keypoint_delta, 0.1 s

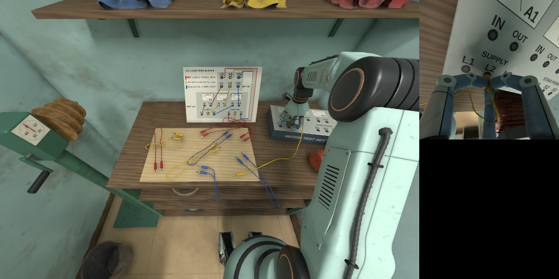R 415 519 492, 20 98 -3, 95 -20 -22, 7, tips 0 -12 132, 9 5 132, -10 6 132. Base. Camera 1521, 0 80 60, 100 0 0

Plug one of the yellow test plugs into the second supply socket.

R502511500507499496494501499t500515490i482489483m519489483 B500500500
